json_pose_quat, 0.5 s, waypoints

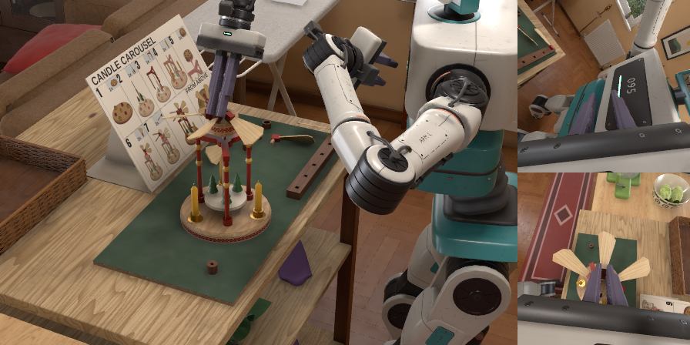R 514 150 290, 12 49 -87, 97 -24 0, 11. L 192 57 365, -37 -81 -46, -47 -26 84, 32. Base. Camera 119 1633 1109, 17 -83 -53, -98 -20 0
{"right": {"position": [0.514, 0.150, 0.290], "rotation": [0.162, -0.760, -0.596, -0.203], "gripper": 0.011}, "left": {"position": [0.192, 0.057, 0.365], "rotation": [0.521, 0.794, -0.312, -0.026], "gripper": 0.032}, "base": [0.000, 0.000, 0.000]}

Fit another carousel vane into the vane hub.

{"right": {"position": [0.514, 0.150, 0.286], "rotation": [0.160, -0.761, -0.596, -0.200], "gripper": 0.007}}
